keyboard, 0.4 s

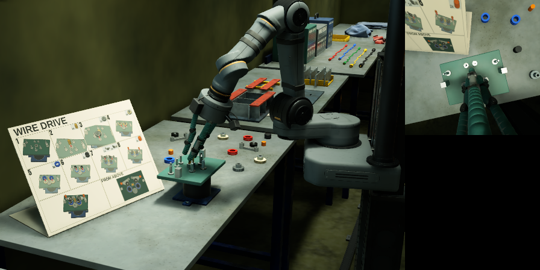R -32 566 1584, -39 91 14, -7 -18 98, 19. Base. Camera 699, 0 31 95, 100 -1 0

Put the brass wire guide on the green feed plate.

> f3 e1 x8
